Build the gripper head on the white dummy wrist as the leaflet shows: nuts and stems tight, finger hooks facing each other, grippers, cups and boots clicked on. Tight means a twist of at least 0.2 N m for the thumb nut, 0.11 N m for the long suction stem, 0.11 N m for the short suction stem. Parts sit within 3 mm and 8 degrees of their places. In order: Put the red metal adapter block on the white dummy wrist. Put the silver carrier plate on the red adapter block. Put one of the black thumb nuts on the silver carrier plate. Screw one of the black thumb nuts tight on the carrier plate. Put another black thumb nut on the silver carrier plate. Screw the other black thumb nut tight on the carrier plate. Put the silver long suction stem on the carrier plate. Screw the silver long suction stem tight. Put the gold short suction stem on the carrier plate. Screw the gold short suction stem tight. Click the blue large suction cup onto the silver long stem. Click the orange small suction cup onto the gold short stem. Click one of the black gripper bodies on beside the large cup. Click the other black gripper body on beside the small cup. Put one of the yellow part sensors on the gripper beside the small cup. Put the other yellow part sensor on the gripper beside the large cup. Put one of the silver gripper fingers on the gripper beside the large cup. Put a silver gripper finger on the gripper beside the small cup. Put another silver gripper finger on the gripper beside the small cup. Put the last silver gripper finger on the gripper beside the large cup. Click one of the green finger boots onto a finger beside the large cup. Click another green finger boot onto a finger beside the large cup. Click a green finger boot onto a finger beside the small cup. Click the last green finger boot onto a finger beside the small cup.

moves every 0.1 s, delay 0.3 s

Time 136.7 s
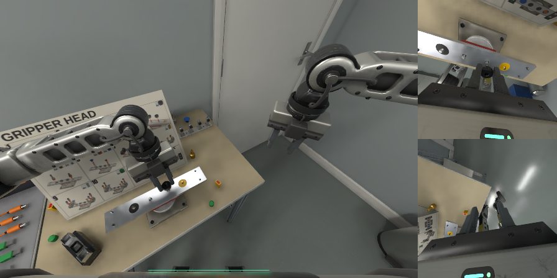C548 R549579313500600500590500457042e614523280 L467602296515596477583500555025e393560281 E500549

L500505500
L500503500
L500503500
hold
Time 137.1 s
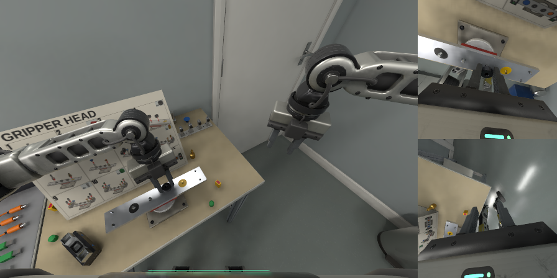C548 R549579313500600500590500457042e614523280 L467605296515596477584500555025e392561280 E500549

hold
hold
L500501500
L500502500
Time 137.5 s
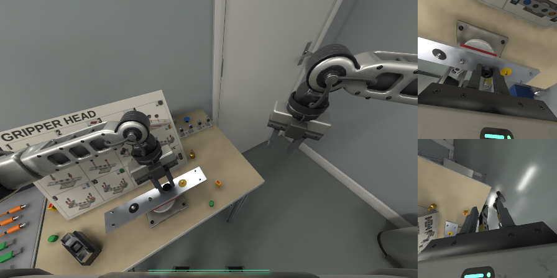C548 R549579313500600500590500457042e614523280 L467606296515596477584500555025e393562280 E500549

L499502500
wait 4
L499501500500500500515
L499500500501500501512
L500501499507500505500
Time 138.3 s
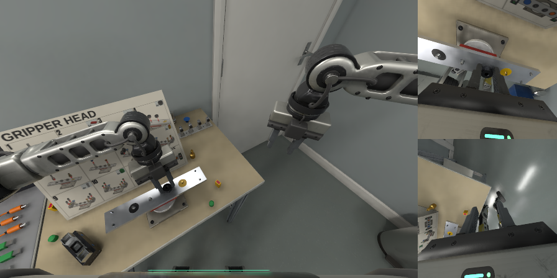C548 R549579313500600500590500457042e613523280 L467606296516596477584500555025e392562280 E500549

L502501498513500508500
L502500498515500510500
L501500498514500510500
L501500499509500506500
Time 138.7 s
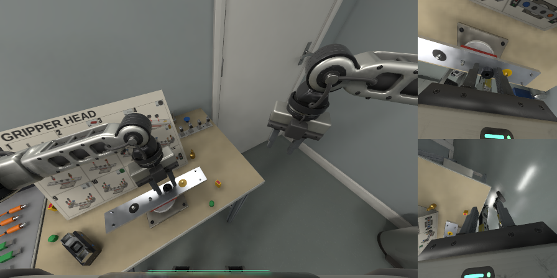C548 R549579313500600500590500457042e614523280 L467607295511598484584500555037e393562280 E500549

hold
hold
L500500500500483500503
L500500500500465500500
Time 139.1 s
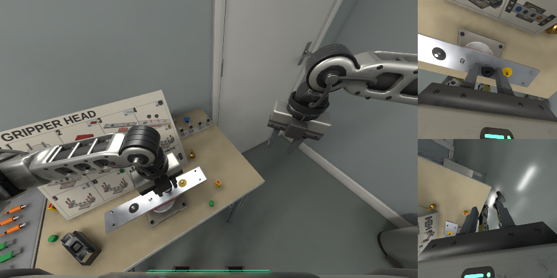C548 R549579313500600500590500457042e613523280 L467607295500600500583500555037e397563284 E500549

L500500500500459500494
L500500500500462500500
L500500500500476500500
L500500500500491500500
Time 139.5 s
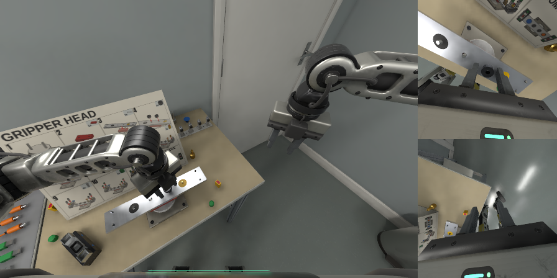C548 R549579313500600500590500457042e614523280 L467607295500600500561500579040e397565283 E500549

L500500500
L500500500500500500466
hold
hold
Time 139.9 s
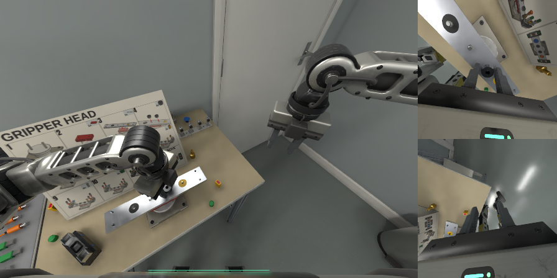C548 R549579313500600500590500457042e614523280 L467607295500600501535499594034e398567282 E500549

hold
L500500499499504500500
L500500499499523500500
L500500499500543500500
L500500499500552500500
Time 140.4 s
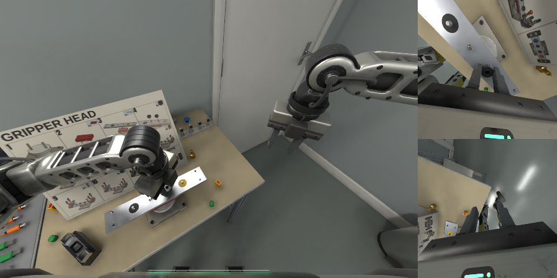C548 R549579313500600500590500457042e614523280 L467607295500600501536499593025e398567282 E500549

L500500499500554500500e497486507
L500500499500554500500
L500500499500553500500
L500500499500553500500
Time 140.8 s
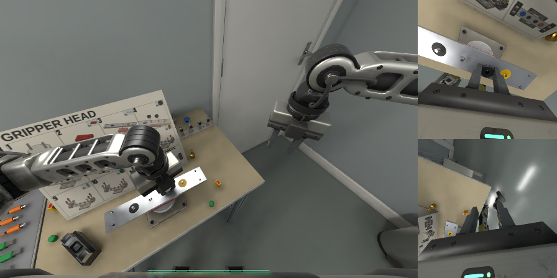C548 R549579313500600500590500457042e614523280 L467607295500600500584500555025e397564283 E500549

L500500499500554500500
L500500499500554500500
L500500499500554500500
L500500499500554500500
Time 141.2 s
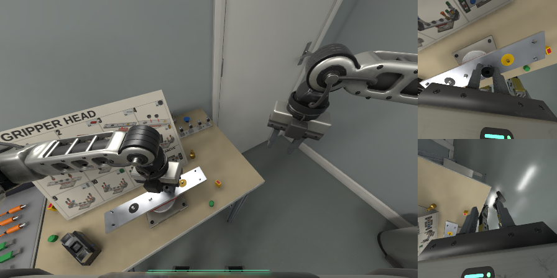C548 R549579313500600500590500457042e614523280 L467607295500600500598500478025e396559285 E500549

L500500499500554500500e500488505
L500500499500554500500
L500500499500554500500
L500500499500554500500
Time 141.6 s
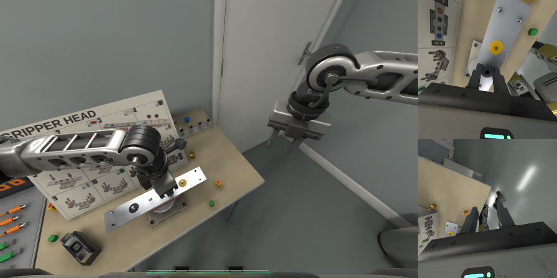C548 R549579313500600500590500457042e614523280 L467607295500600500551500414025e396555287 E500549

L500500499500554500500
L500500499500554500500
L500500499500553500500
L500500499500553500500
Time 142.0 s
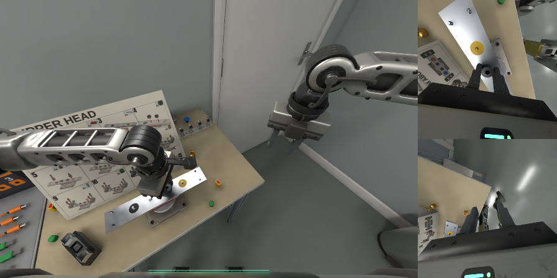C548 R549579313500600500590500457042e614523280 L467607295500600500473500404025e395551289 E500549

L500500499500554500500e500490504
L500500499500554500500
L500500499500554500500
L500500499500554500500
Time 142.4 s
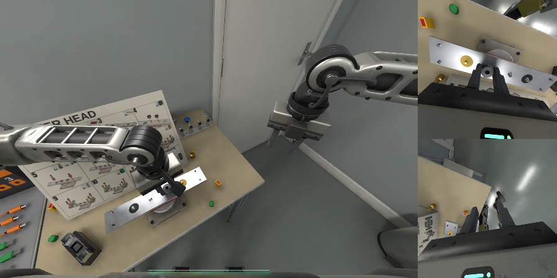C548 R549579313500600500590500457042e614523280 L467607295500600500412500452025e396548291 E500549

L500500499500554500500
L500500499500554500500e501488504
L500500499500554500500
L500500499500554500500
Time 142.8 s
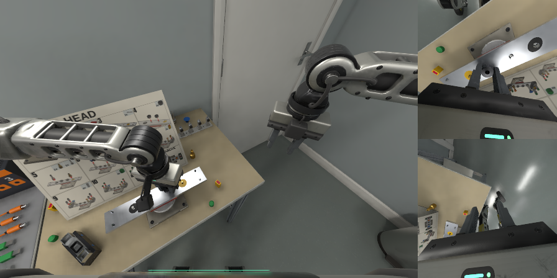C548 R549579313500600500590500457042e614523280 L467607295499600500405499530025e396544292 E500549

L500500499500550500500
L500500499500532500500
hold
hold
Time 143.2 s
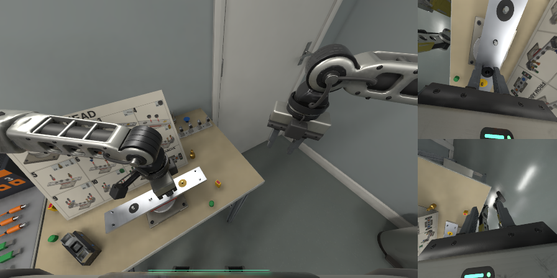C548 R549579313500600500590500457042e614523280 L467607295500600500456499590025e396539293 E500549

hold
L500500499500500500515
L500500499500500500510
hold
hold
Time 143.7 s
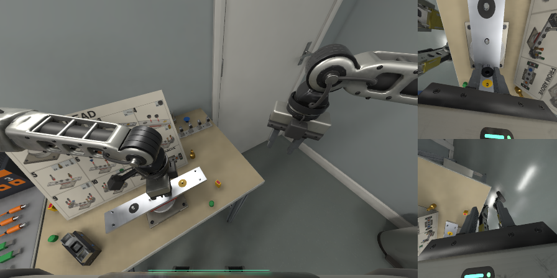C548 R549579313500600500590500457042e614523280 L467607295500600501473499596025e397538294 E500549

L500500501500488500500
L500500501500466500500
L500500500500451500500
L500500500500447500500
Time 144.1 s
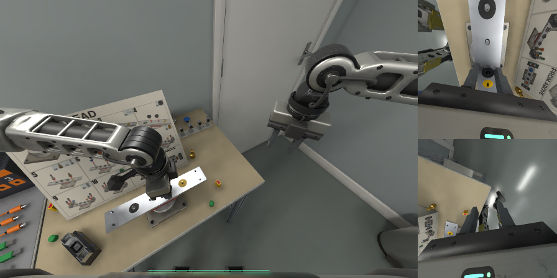C548 R549579313500600500590500457042e614523280 L467607295500600500473499596035e397538294 E500549

L500500500500446500500
L500500500500446500500
L500500500500446500500e499506498
L500500500500446500500
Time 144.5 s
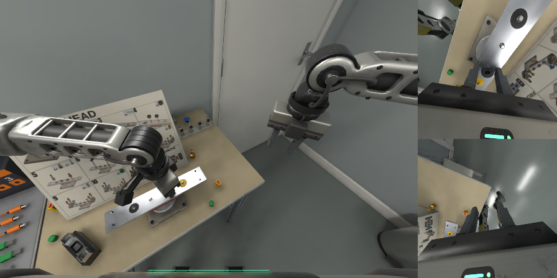C548 R549579313500600500590500457042e614523280 L467607295500600500422500562035e396542293 E500549

L500500500500446500500
L500500500500447500500
L500501500500447500500
L500501500500446500500
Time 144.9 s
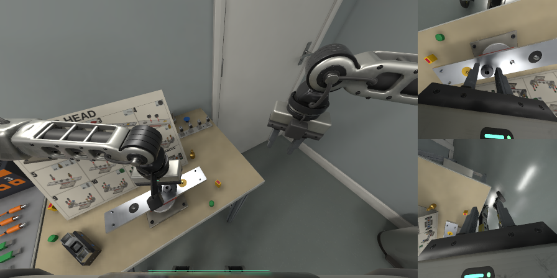C548 R549579313500600500590500457042e614523280 L467607295499600500401499486035e396545292 E500549

L500500500501446500500
L500500500501446500500e500506497
L500500500500446500500
L500500501500446500500
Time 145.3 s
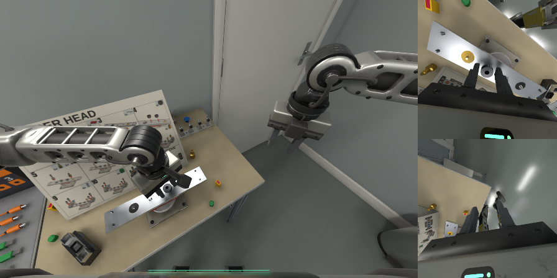C548 R549579313500600500590500457042e614523280 L467607295500600499441499419035e396549290 E500549

L500500500500447500500
L500500500500447500500
L501500500500446500500
L500500500500446500500
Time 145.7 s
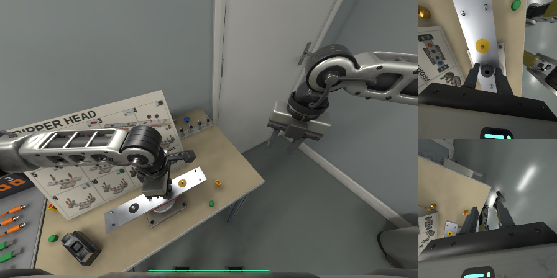C548 R549579313500600500590500457042e614523280 L467607295500600500518500402035e396553289 E500549

L500500500500446500500
L500500500500446500500e501507497
L501500500500447500500
L500500500500447500500
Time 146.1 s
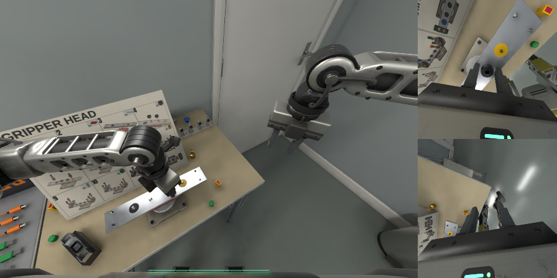C548 R549579313500600500590500457042e614523280 L467607295500600500584500445035e396557286 E500549

L500500499500446500500
L500500500500446500500
L500500500500446500500
L500500500500446501500
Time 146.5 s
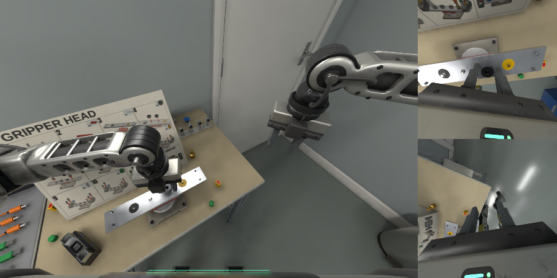C548 R549579313500600500590500457042e614523280 L467607295500600500597500522035e396561285 E500549

L500500500500459501500
L500501500500480500500
hold
hold
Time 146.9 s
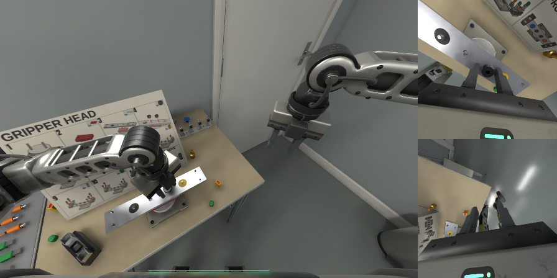C548 R549579313500600500590500457042e614523280 L467607295500600500551500586035e398566282 E500549

L500500500500500500465
hold
hold
hold
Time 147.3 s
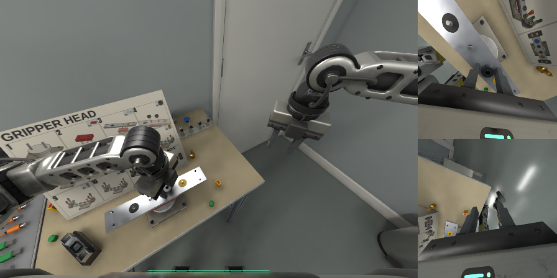C548 R549579313500600500590500457042e614523280 L467607295500600500535500594035e398568281 E500549

L500500499500513500500
L500500499500535500500
L500500499500550500500
L500500499500555500500e496485507
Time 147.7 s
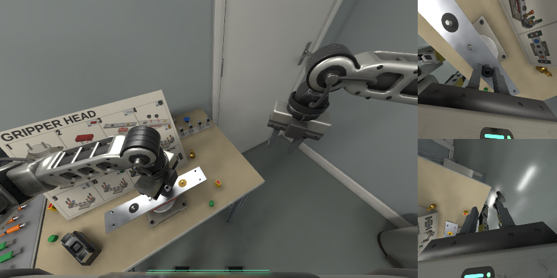C548 R549579313500600500590500457042e614523280 L467607295500600500534500594025e398568281 E500549

L500500499500555500500
L500500499500555500500
L500500500500555500500
L500500500500556500500
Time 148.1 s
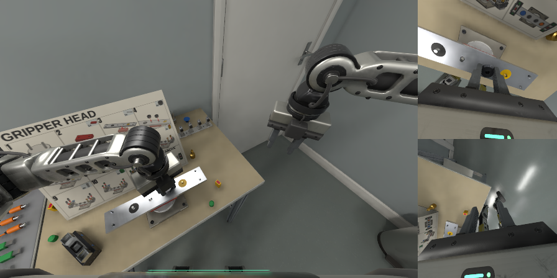C548 R549579313500600500590500457042e614523280 L467607295500600500584500554025e397563284 E500549

L500500500500556500500
L500500499500555500500
L500500499500555500500
L500500499500555500500
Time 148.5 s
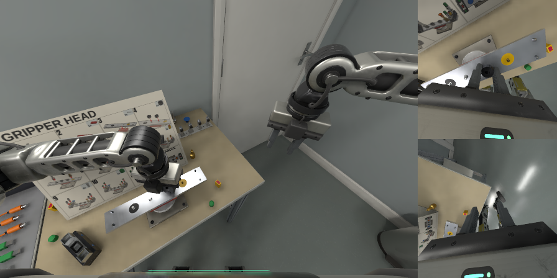C548 R549579313500600500590500457042e614523280 L467607295500600500597500474025e396559286 E500549

L500500499500555500500e498488505
L500500499500555500500
L500500499500555500500
L500500499500556500500
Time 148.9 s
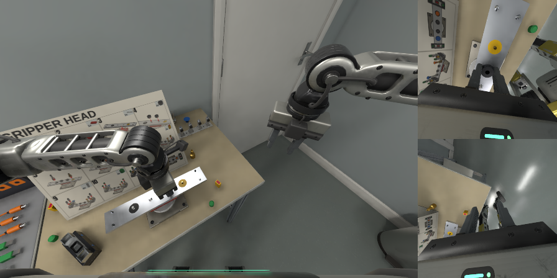C548 R549579313500600500590500457042e614523280 L467607295500600500547500411025e396555288 E500549

L500500499500556500500
L500500499500555500500
L500500499500555500500
L500500499500555500500
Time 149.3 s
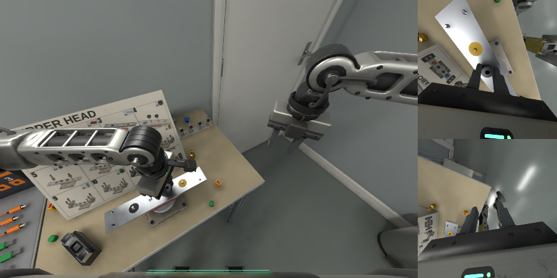C548 R549579313500600500590500457042e614523280 L467607295500600500466500406025e396550290 E500549

L500500499500555500500e500489504
L500500499500556500500
L500500499500556500500
L500500499500555500500
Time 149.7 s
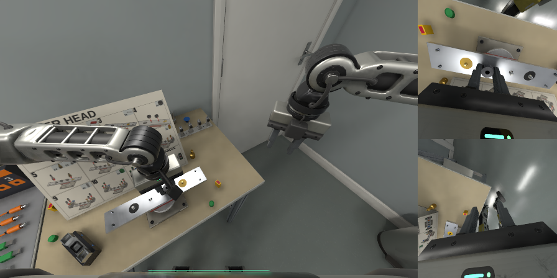C548 R549579313500600500590500457042e614523280 L467607295500600500408500461025e396547291 E500549

L500500499500555500500
L500500499500556500500
L500500499500556500500
L500500499500555500500e501490503
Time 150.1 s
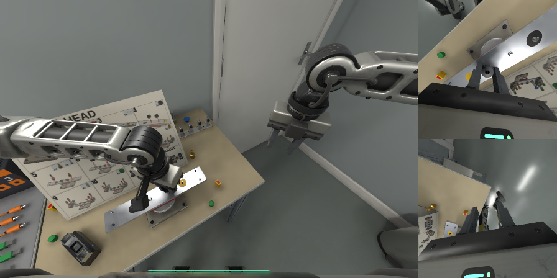C548 R549579313500600500590500457042e614523280 L467607295500600500409500542025e396542292 E500549

L500500499500543500500
L500500499500521500500
hold
hold
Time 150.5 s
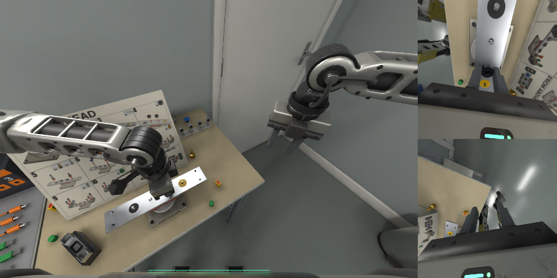C548 R549579313500600500590500457042e614523280 L467607295500600500469500595025e397539294 E500549

L500500499500500500515
L500500499500500500510
hold
hold
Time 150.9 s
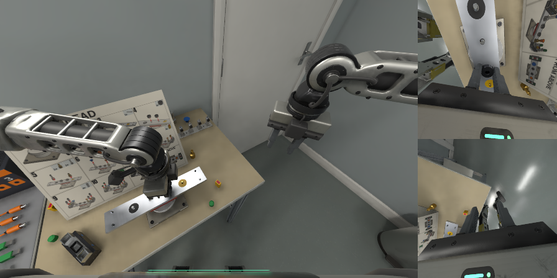C548 R549579313500600500590500457042e614523280 L467607295500600500488500599025e397538294 E500549

L500499501500496500500
L500499501500477500500
L500500500500457500500
L500501500500448500500
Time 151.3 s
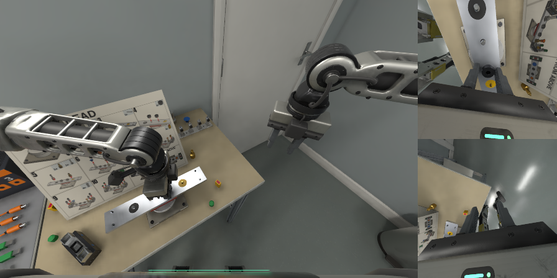C548 R549579313500600500590500457042e614523280 L467607295500600500488500599035e397538294 E500549

L500500500500446500500
L500500500500446500500e499505498
L500500500500447500500
L500500500500446500500
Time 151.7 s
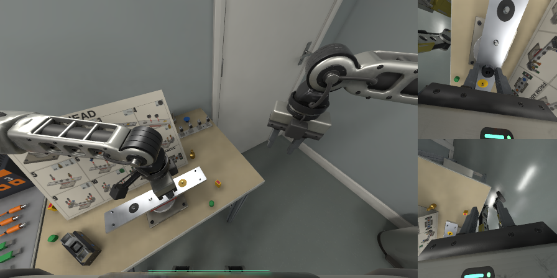C548 R549579313500600500590500457042e614523280 L467607295500600500439500580035e396540293 E500549

L500500500500446500500
L500500500500446500500
L500500500500446500500
L500500500500446500500
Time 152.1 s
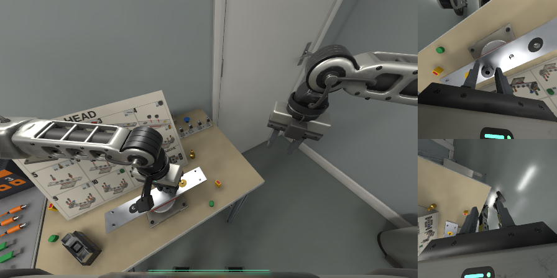C548 R549580313500600500590500457042e614523280 L467608295500600500401500511035e396544292 E500549

L500500500500447500500
L500500500500447500500e499507497
L500500500500446500500
L500500500500446500500
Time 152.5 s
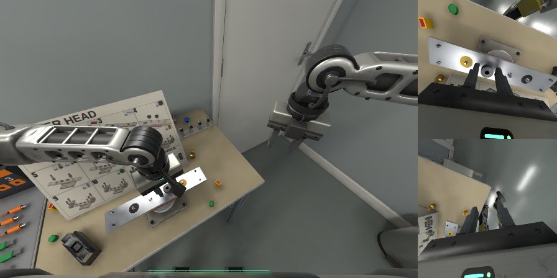C548 R549580313500600500590500457042e614523280 L467608295500600500424499436035e396548291 E500549

L500501500500446500500
L500501500500446500500
L500500500501447500500
L500500500501447500500e500506497
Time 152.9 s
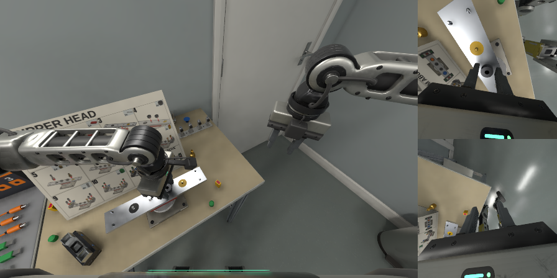C548 R549579313500600500590500457042e614523280 L467607295500600499494499400035e396552289 E500549

L500500500500446500500
L500500500500446500500
L500500500500446500500
L500500500500446500500
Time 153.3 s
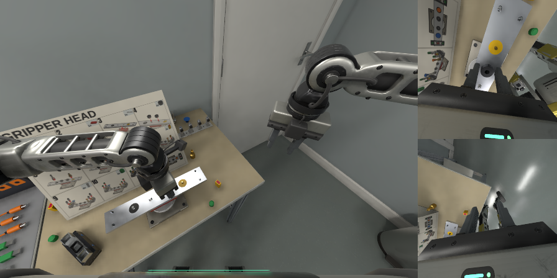C548 R549579313500600500590500457042e614523280 L467608295500600500567500426035e396555287 E500549

L500500500500447500500
L500500500500447500500
L501500500500446500500
L500500500499446500500e503509496
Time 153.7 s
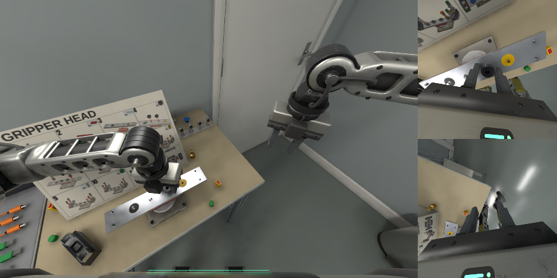C548 R549579313500600500590500457042e614523280 L467607295500600500600500498035e396560285 E500549

L500500500500450500500
L500500500500469500500
L500500500500489500500
hold
